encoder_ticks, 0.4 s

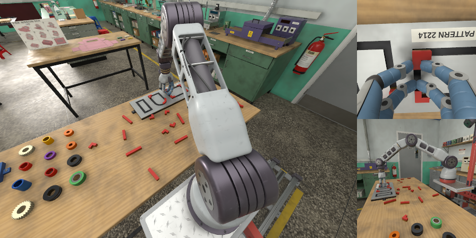R joints 20 56 71 -1 52 70, 932 -239 37, 0 -1 -100, 1 -100 1, 8, tips 19 -11 146, 18 13 146, -18 5 145, -18 -6 145. Torso joints 423. Base. Head -36 47. Camera 270 143 574, 55 -40 -74, -59 -81 0
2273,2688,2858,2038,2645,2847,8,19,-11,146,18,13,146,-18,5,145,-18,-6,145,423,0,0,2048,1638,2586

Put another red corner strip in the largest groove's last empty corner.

2273,2693,2859,2038,2639,2847,0,19,-1,141,18,-3,139,-18,-8,139,-18,8,139,424,0,0,2048,1639,2587
